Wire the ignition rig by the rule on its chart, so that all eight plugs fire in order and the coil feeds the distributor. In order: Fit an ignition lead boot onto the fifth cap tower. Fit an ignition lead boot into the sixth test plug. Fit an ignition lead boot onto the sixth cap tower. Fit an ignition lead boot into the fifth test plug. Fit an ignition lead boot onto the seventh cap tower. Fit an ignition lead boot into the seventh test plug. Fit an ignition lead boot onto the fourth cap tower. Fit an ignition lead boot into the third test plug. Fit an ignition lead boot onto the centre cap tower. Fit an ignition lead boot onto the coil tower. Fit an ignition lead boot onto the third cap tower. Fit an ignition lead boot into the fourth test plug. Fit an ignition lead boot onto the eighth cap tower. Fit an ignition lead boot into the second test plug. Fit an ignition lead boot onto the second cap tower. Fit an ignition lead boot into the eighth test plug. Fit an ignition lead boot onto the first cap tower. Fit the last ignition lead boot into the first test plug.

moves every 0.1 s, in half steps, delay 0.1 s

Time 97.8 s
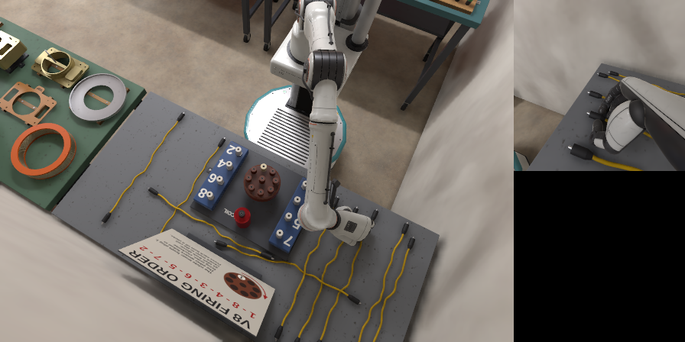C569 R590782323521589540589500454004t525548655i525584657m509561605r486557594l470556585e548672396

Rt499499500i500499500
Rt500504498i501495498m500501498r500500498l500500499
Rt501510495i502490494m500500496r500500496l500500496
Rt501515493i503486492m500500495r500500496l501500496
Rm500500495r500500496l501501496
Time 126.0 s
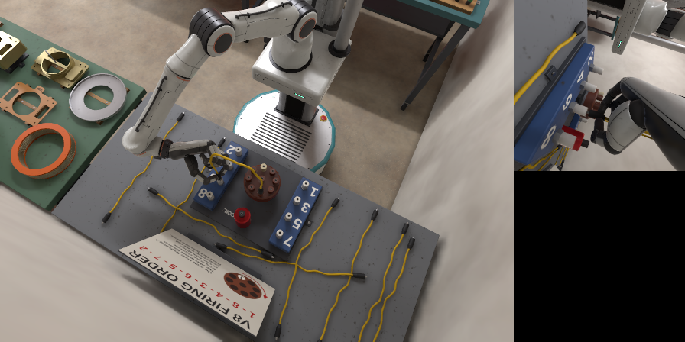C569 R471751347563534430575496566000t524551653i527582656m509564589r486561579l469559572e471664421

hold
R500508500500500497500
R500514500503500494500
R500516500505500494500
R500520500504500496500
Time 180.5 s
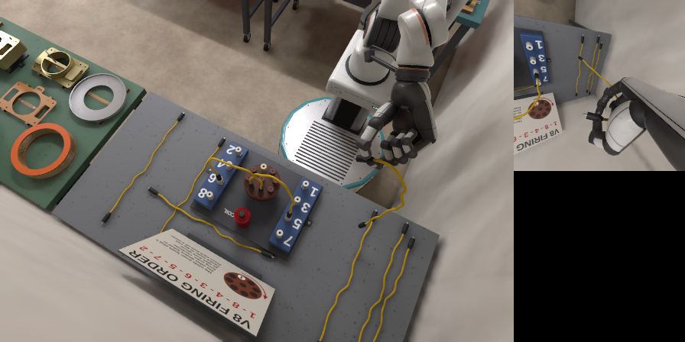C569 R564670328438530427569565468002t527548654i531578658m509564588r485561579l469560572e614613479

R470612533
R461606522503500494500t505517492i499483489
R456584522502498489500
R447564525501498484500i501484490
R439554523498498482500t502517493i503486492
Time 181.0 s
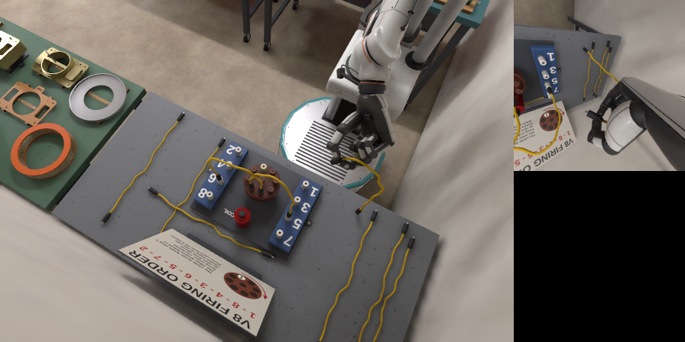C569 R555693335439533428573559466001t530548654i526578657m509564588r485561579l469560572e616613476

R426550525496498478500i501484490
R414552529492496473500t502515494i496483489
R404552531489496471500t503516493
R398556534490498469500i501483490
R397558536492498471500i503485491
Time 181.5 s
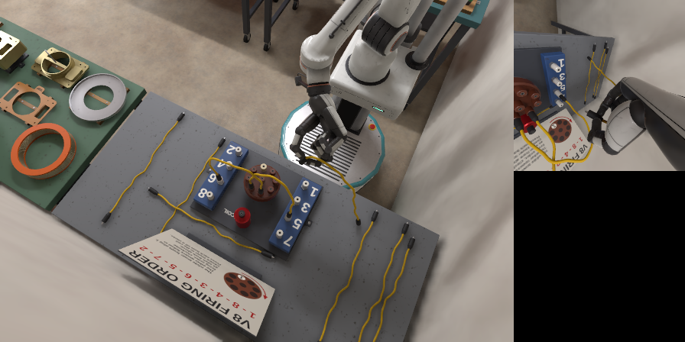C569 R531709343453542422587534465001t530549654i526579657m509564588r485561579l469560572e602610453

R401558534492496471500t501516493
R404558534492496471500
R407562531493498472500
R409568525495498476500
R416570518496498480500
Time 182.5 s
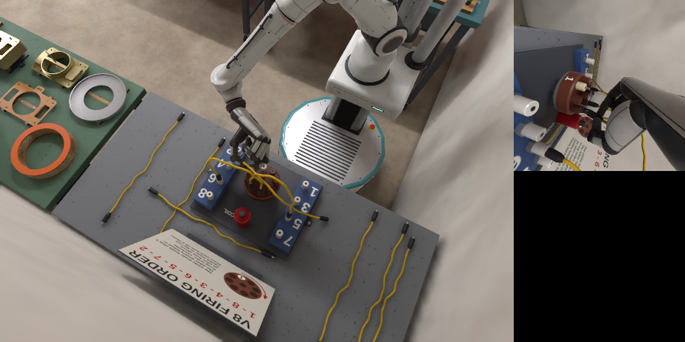C569 R492740349473547416595499468001t529549654i526579657m509564588r485561579l469560572e549635437

hold
Rt499511496i502488493
Rt499506498i502492496r500501499
hold
Rt499507498
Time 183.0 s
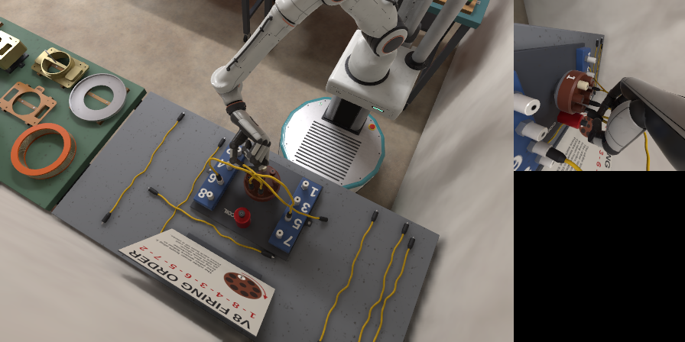C569 R492740348472547417595499468002t528548654i526579658m509564588r486562579l469560571e549635436

R506498500i501492495
hold
hold
hold
hold
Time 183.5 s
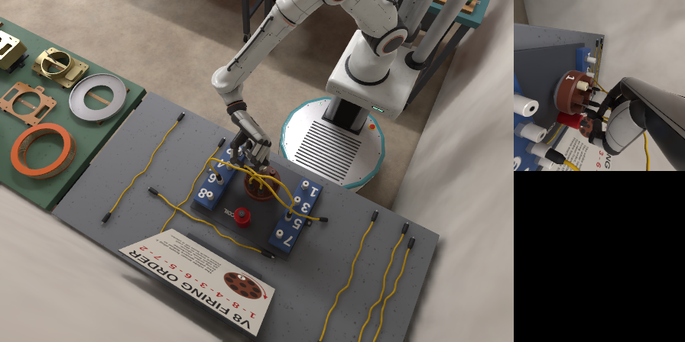C569 R493740348472547417595499468002t527548655i526579657m509564588r486562579l469560571e550635436

hold
hold
hold
hold
hold
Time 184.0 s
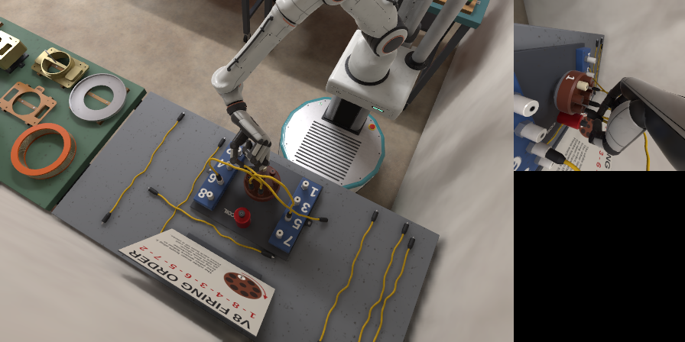C569 R493740348472547417595499468002t527548655i526579657m509564588r486562579l469560571e550635436

hold
R504500496
R507504490
R508508488
R507510490
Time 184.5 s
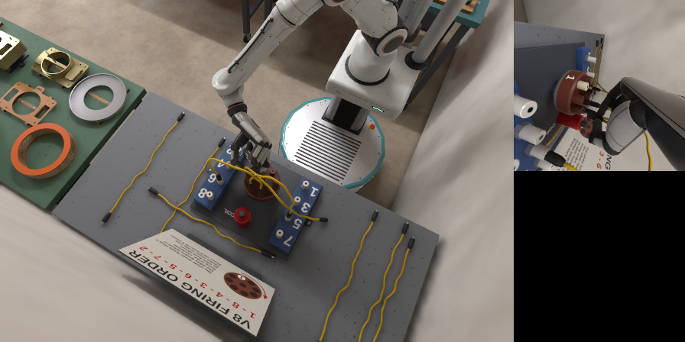C569 R494741346472547417595499468002t527548655i526579657m509564588r486562579l469560571e549635435

R507510490
R505508488
R505504488
R504504490499500501500
R503504500492500503500t500508497i502491495
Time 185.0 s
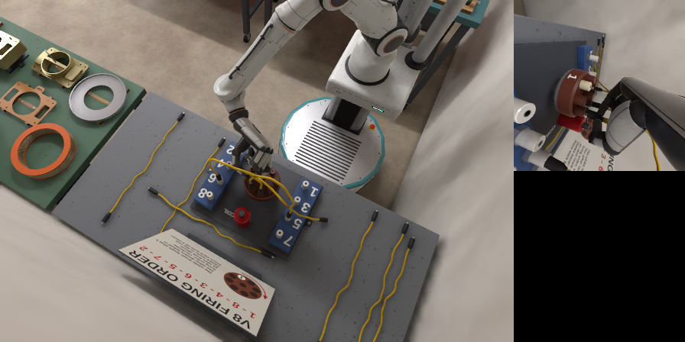C569 R495743343472547416595500468002t526548655i526579657m509564588r486562579l469560571e549637433

R503504511483500506500t500509496i502490494r500500501
R504506517479500508500t500511496i502488494l501500501
R505506513480500507500t501512495i503487493
R503502508486500503500t501514495i503485492
Rt502515494i503484491r500500499
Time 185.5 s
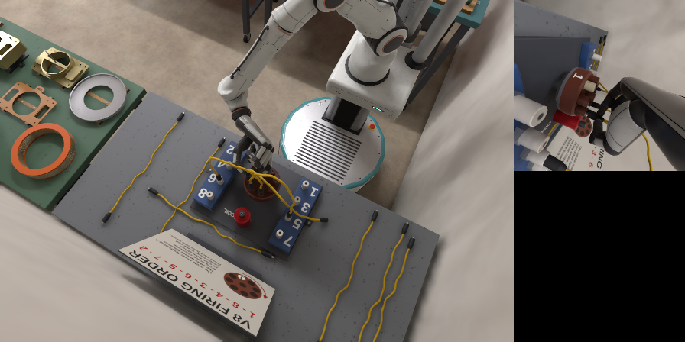C569 R495743345469533411595500468002t525548654i527579657m509564588r486562580l469560572e546639435

Rt502516493i503483490
hold
hold
hold
hold
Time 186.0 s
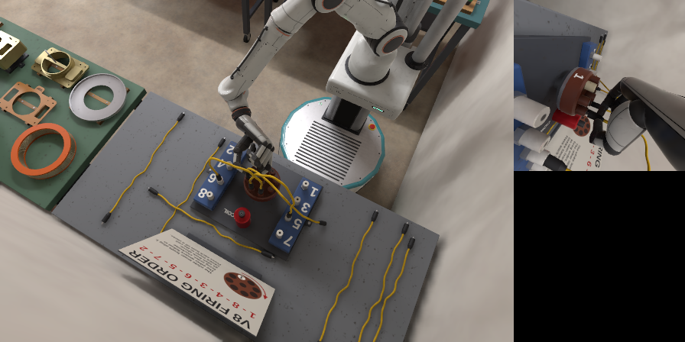C569 R495743345469532410595500467002t525549654i526579657m509564588r486561579l469560572e545640435

hold
hold
hold
hold
hold
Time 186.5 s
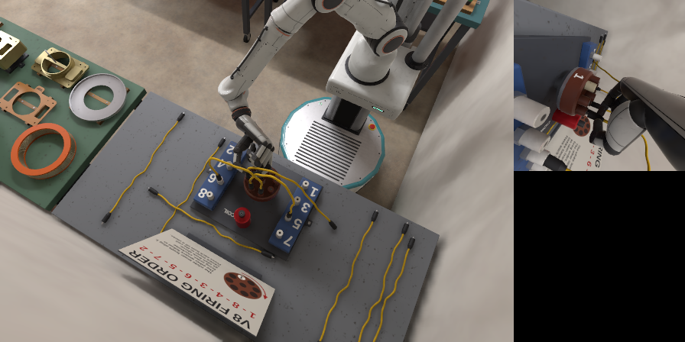C569 R495743345469532410595500467002t525549654i526579657m509564588r486561579l469560572e545640435

hold
R501506501500500497500
R500514500498500496500
R500518500497500494500
R500520500498500493500
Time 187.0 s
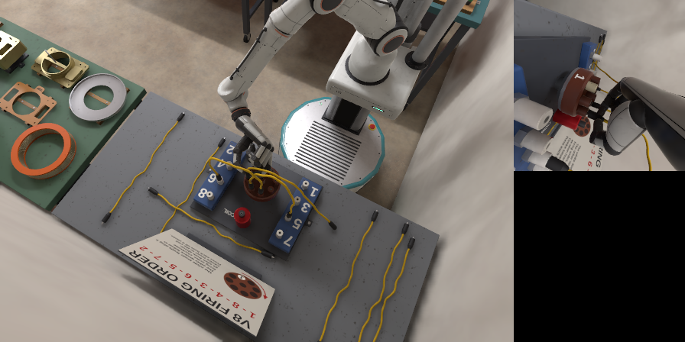C569 R495744345470532410595498468001t525549654i526579657m509564588r486561579l469560572e544640435

R500520500
R500520500
R501518501499500499500
hold
hold
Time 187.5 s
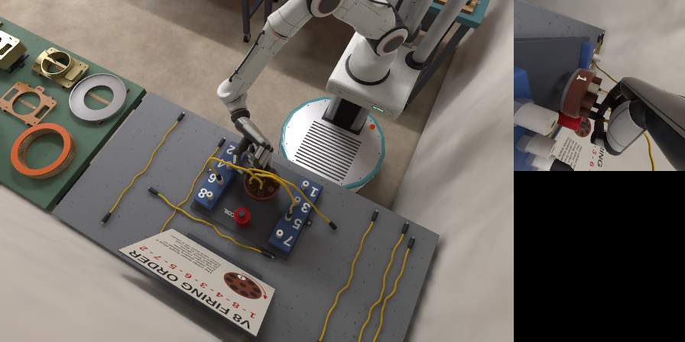C569 R495746345471532410594495468001t523549653i526580657m509564588r486561579l469560572e543643434

R500514500
hold
hold
hold
hold
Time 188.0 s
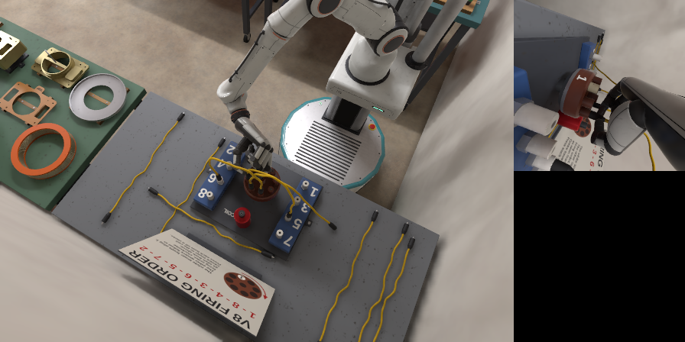C569 R495746345471532410594495467001t523549653i526580657m509564588r486561579l469560572e543643434

hold
hold
hold
R503506500
R503500500
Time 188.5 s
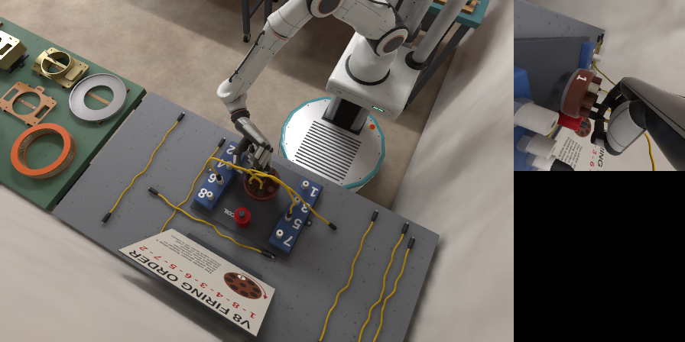C569 R495746345471532410594495467001t523549654i526579657m509564588r486561579l469560572e543642434

R503496500
R503492500
Rt502516493
R503494500
hold
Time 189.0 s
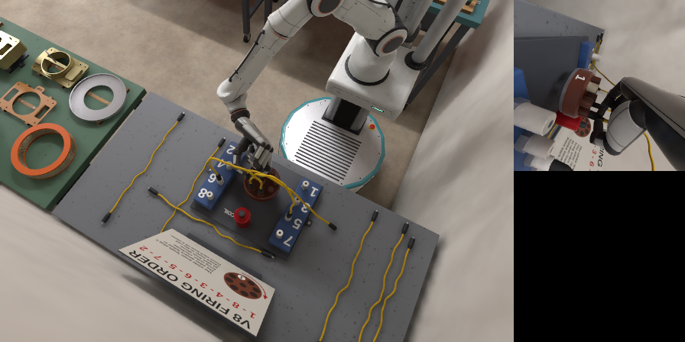C569 R495745345471532410594494467001t524549654i526579657m509564588r486561579l469560572e543642434

hold
hold
hold
hold
hold
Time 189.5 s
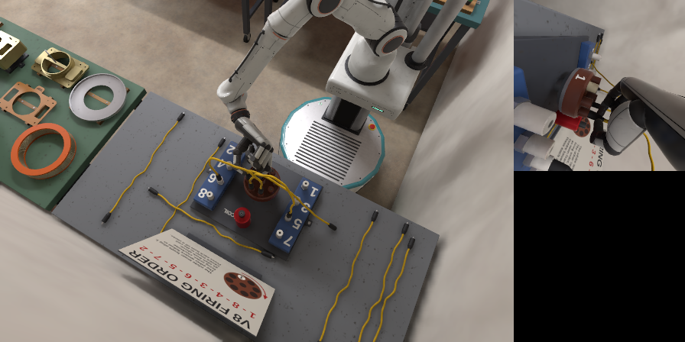C569 R495745345471532410594495468001t524549654i526579657m509564588r486561579l469560572e543642434

hold
hold
Rt501512495i502487493
Rt500504498i501495498
Rt500499500i500501500
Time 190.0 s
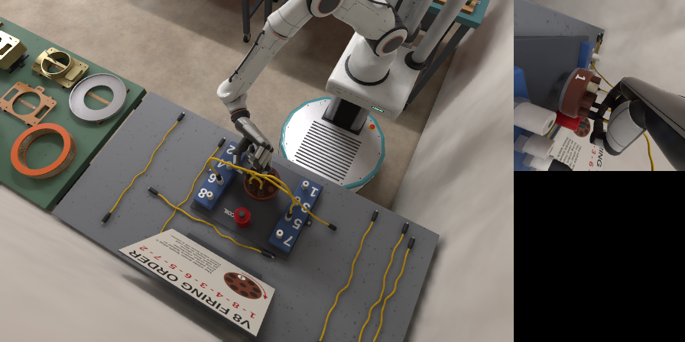C569 R495745344471532410594495468002t524548654i526579657m509564588r486561579l469560572e543642434

Rt500499500
Rt500499500i500502500
Rt500498500i500502500
Rt500494500i499507499m500499503r500499502l500499502
Rt500493500i499509499m500499508r500500505
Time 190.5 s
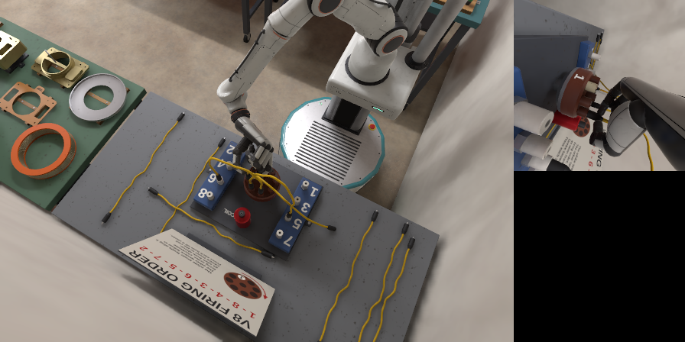C569 R495745344471532410594494468007t524545654i526583657m509564589r486561580l469559573e543642434

Rt500497500i499507499m500499508r500499506l501497507
Rt500501501m500500509r500495507l501499504
Rm499500508r500496506l501498507
Rt500502500m499499507r500498506l501499506
Ri500499500m500500503r500501505
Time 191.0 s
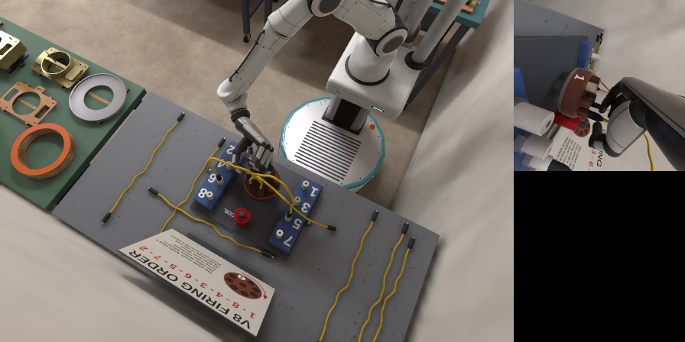C569 R495745344471532410594494468013t524543655i525591656m509562602r486557589l469556580e543642434

Rm500500502r500500503
R502498504l500500501
R506498514r500500501
R513494528m500500501
R519486550
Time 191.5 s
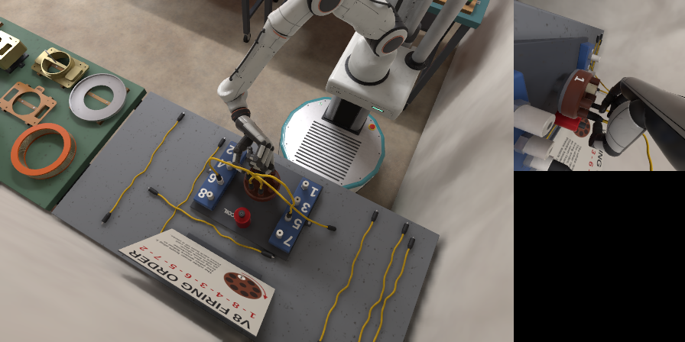C569 R496745346471532410594494468011t524544654i525590656m509562605r486557594l470556584e543641435

R529478567503502500500t500498500i500501500
R541472553513514495500
R552468532524526492500t500499500
R561470510531532490500
R567480483531540487500
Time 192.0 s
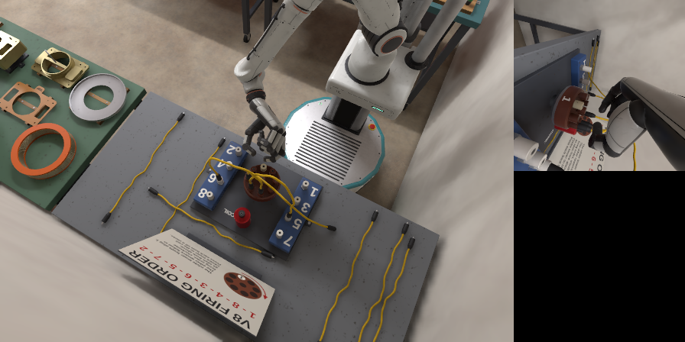C569 R506739359458546422587496451013t524542654i525591657m509562605r486557594l470556584e563624443

R574490457528544487500
R576496440524540489500
R573496431516538488500
R576494429509536487500
R580492427504534487500
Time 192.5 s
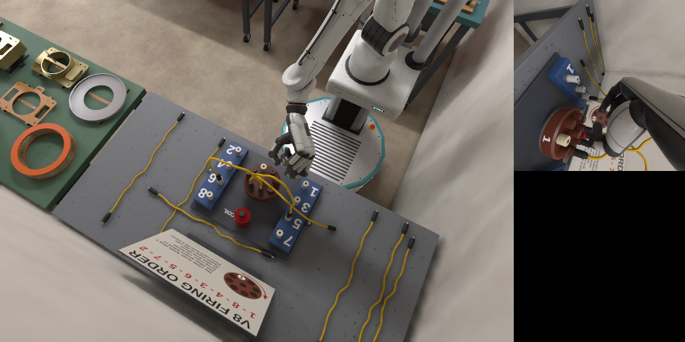C569 R523739347441564452564501423013t524542654i525591657m509562605r486557594l470556584e586614442

R580490430499532486500
R572492439497528486500
R562492443494524486500
R554494449491522486500
R549494452492520488500
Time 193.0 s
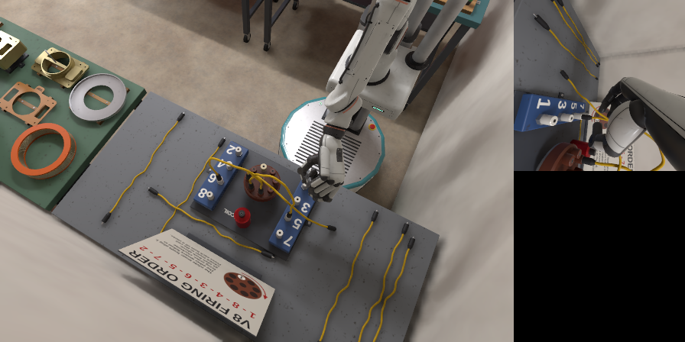C569 R542738332438573470538495408013t524542654i525591657m509562605r486557594l470556584e598612441

R546496455492520488500
R542498460494520486500
R539500463495520487500
R538500464497520489500
R537504469497520489500
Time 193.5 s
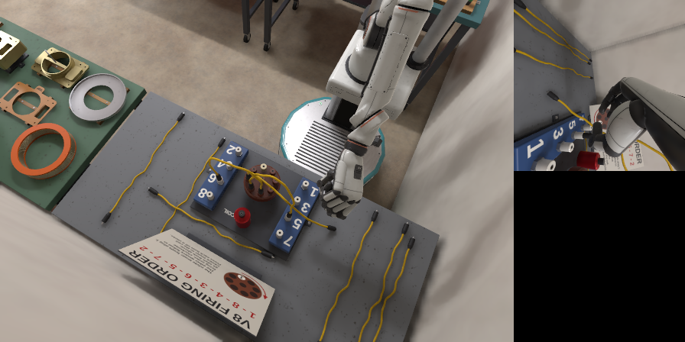C569 R554738321442579480517488402013t524542654i525591657m509562605r486557594l470556584e600613435

R537506471497520489500
R534510474499522489500
R533514476502524489500
R533518476504526490500
R530522479505528491500
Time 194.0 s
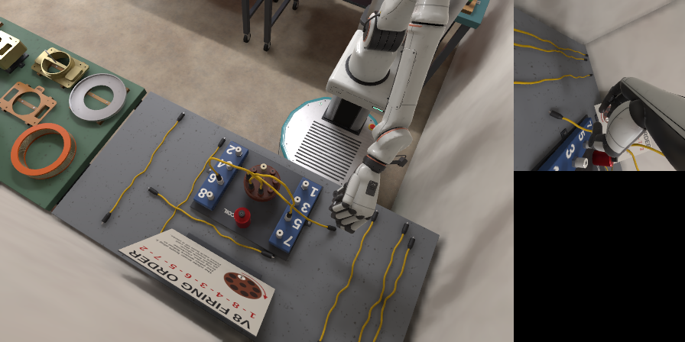C569 R564742314448585493494488401013t524542654i525591657m509562605r486557594l470556584e603616426

R529526480507530493500
R523538483510534492500
R516562488513538495500
R507580495514534499500
R496584504508520500500
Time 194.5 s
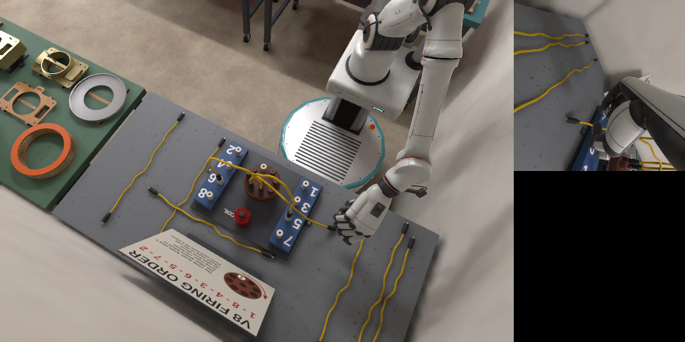C569 R570757311455587519460500408013t524542654i525591657m509562605r486557594l470556584e608627405

R488574510
R486550512
R493528507
R496510504
R497502503500500500500
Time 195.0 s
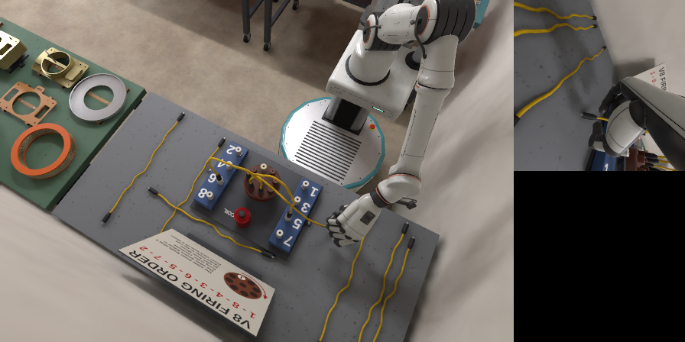C569 R568770312455587522457501410013t524542654i525591657m509562605r486557594l470556584e607633398

hold
hold
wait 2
R496496504
hold
hold
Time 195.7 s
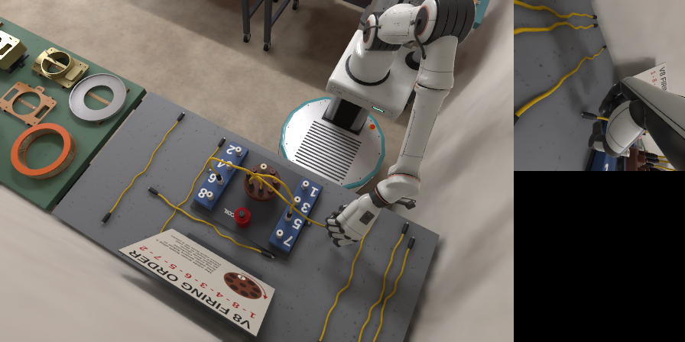C569 R568770312455587522457501410013t524542654i525591657m509562605r486557594l470556584e607633398

hold
R499498501499494499500
R496498502498488493500
R493496499497478486500
R490496496493470480500
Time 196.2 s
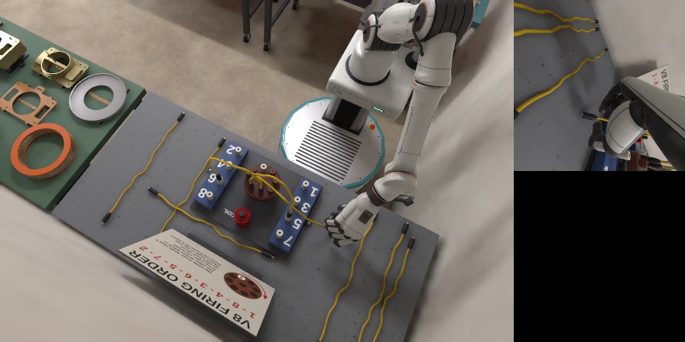C569 R567770312457588519463502407013t524542654i525591657m509562605r486557594l470556584e606632399

R490496496493468480500
R490498499493470480500
R492502500495476485500
R492510503497484489500
R493518505497492492500
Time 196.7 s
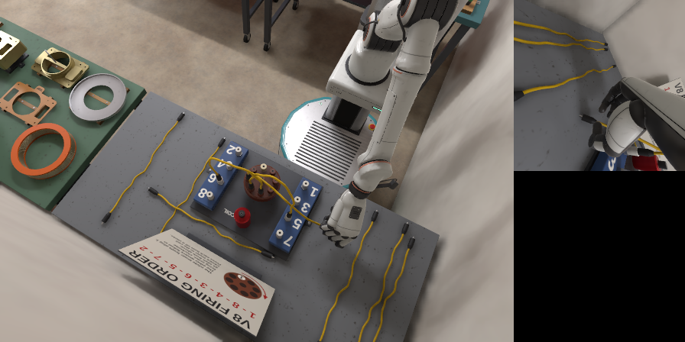C569 R566771310468595504490501400013t524542654i525591657m509562605r486557594l470556584e597628405

R492524506498496496500
R492524506
R494520503
R497514503
R497510503t500503500i500497500
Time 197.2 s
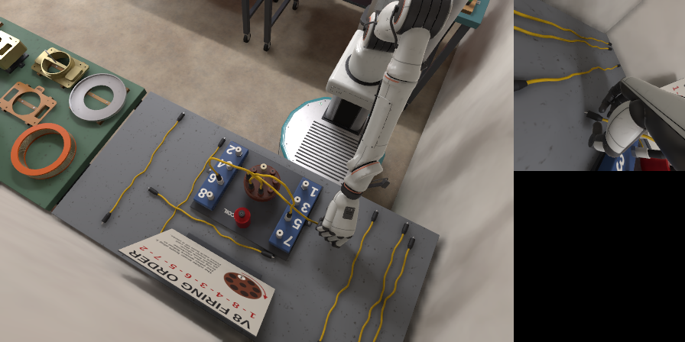C569 R564778310470595503492501400013t524542654i525591657m509562605r486557594l470556584e594631401

R497504503t500505500i500495500
Rt500505500i500495500
Ri501495500
Rt500502500i501495500
Rt500502500i501495500
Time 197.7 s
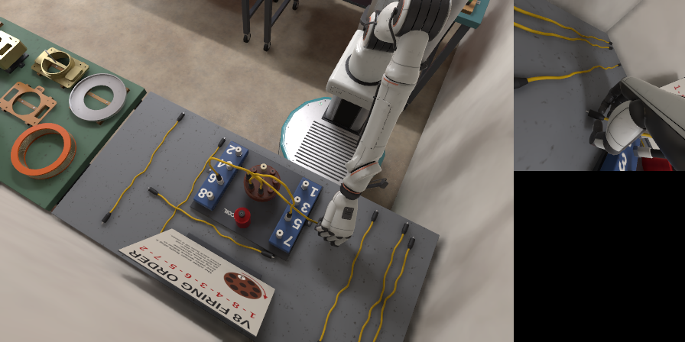C569 R564778310470595503492501400004t524548654i526585657m509562605r486557594l470556584e594632401

Rt500503500i500495500
Rt500499500i500499499
Rt501504498i501494497m500500498r500500498l501500499
Rt501510495i502489494m500500495r500500496l501500496
Rt502516493i503485492r500500496
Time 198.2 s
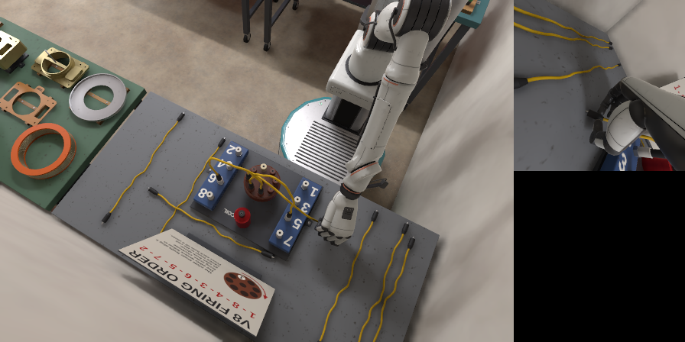C569 R564778310470595503492501400001t525549654i526581656m509562604r486557593l470556584e594632401

Rm500500495r500500496l501501496
Rt502515493i503485492m500500496r500500496l501501496
Rt502515494i502485492m500500496r500500496
Rm500500496r500501496l500501497
Rm500500496r500501496l500501497
